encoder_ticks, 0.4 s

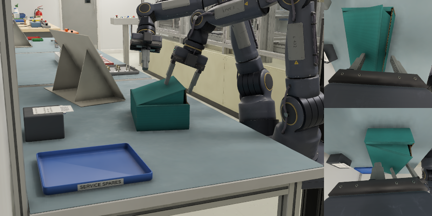R joints -40 26 -56 81 39 83 70, 496 -146 165, 10 61 -79, -99 -1 -13, 0. L joints -72 25 -30 99 -19 59 -39, 397 -30 117, 36 0 -93, -93 1 -36, 75. Torso joints 389. Base. Camera 670 1343 397, -15 -96 -25, -99 15 0
1588,2340,1414,2969,2496,2998,2839,0,1224,2327,1710,3173,1826,2724,1603,75,389,0,0,2048

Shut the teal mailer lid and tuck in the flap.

1610,2401,1425,2905,2501,3063,2913,0,1221,2319,1718,3191,1838,2728,1608,88,389,0,0,2048
